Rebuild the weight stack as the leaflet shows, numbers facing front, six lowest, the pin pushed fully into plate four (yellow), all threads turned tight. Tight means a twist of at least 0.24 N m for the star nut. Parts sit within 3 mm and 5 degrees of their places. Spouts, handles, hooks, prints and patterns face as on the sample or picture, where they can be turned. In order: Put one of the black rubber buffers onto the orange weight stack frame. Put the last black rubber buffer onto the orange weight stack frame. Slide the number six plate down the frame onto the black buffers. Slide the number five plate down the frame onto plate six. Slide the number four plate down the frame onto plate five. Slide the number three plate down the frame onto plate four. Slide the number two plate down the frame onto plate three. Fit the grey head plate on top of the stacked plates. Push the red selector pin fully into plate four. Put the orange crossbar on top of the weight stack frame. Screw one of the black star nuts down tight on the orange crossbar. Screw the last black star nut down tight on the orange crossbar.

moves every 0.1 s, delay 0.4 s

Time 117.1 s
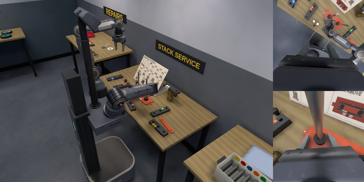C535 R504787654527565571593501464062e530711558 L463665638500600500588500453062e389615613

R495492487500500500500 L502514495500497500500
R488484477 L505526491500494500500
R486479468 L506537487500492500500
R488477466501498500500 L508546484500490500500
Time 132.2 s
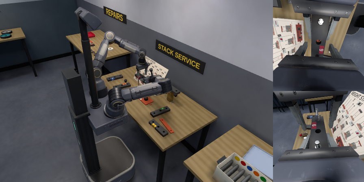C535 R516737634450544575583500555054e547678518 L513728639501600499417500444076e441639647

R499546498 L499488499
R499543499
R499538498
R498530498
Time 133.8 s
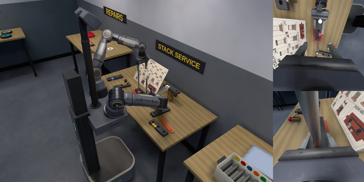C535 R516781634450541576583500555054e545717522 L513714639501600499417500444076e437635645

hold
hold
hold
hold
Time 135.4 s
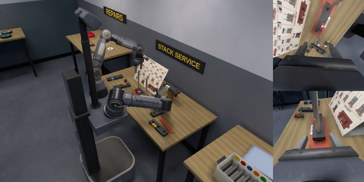C535 R529773615450542576583500555076e548708505 L503724654495600504443500418076e433635646

R504448497 L473533521501482504500
R498451493e497466488 L473533519501482504500
R494454491e496470486 L473535518501482503500
R491459490 L472537518501482503500e500519516
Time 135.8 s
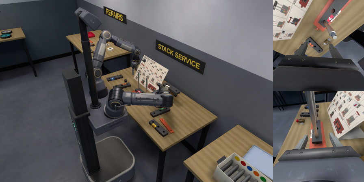C535 R534755615450542576583500555076e550693503 L491738666488599503470500405076e432639650

R492469493 L472538517500482504500
R496481497 L473537516500482504500
R499490499 L473538516500481503500
R499496499 L473538515500482503500
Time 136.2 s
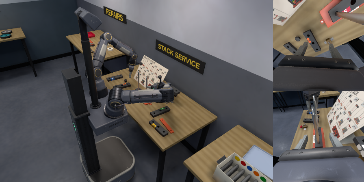C535 R533737612450542576583500555076e548682498 L482750673483599501493500400076e433643654

L474536513499484503500
L478531511499486503500
L485521508500490502500
L491513504500494501500
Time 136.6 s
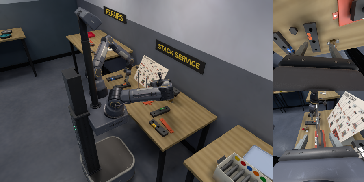C535 R531730611450542576583500555076e547675496 L469769681478597495523500403076e433654662

L495505501
hold
hold
hold
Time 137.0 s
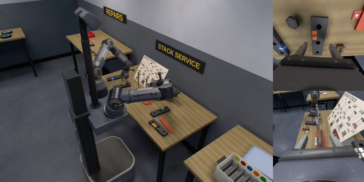C535 R531730611450542576583500555076e547675496 L462779684476597490537500407076e433661665

hold
hold
L501499500
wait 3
L498506498500499500500
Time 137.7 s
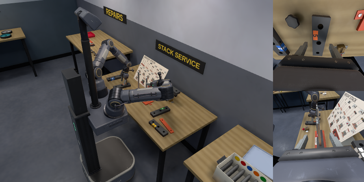C535 R531730611450542576583500555076e547675496 L462780684476596490538500408076e433662665

L497513496
L495520496
L495522497
L496519498
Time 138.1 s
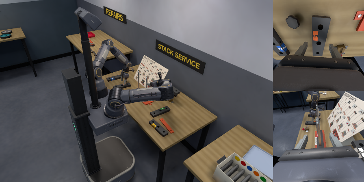C535 R531730611450542576583500555076e547675496 L462780685476597490538500408076e433662665

L498513498
L499506499
hold
hold
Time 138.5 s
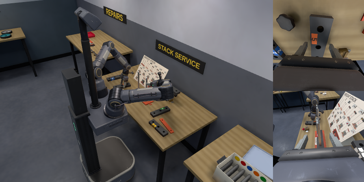C535 R531730611450542576583500555076e547675496 L460789683476596489539500408076e435668667

L499499499500500500469
hold
hold
hold
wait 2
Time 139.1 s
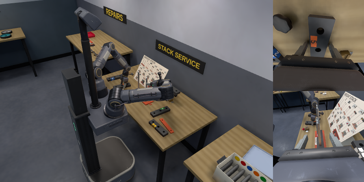C535 R531730611450542576583500555076e547675496 L460791683476596489539500408076e435670668

hold
hold
hold
hold
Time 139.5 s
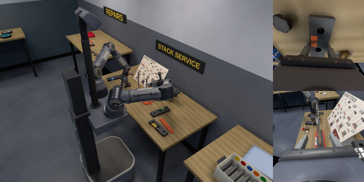C535 R531730611450542576583500555076e547675496 L460791683476596489539500408054e435670668

L499492499
L499484499500499500500
L501468498500497500500e491480496
L505455495500494500500
L511443491500487500500
L516441486500479501500
L520442482500474501500
L520445481500473500500
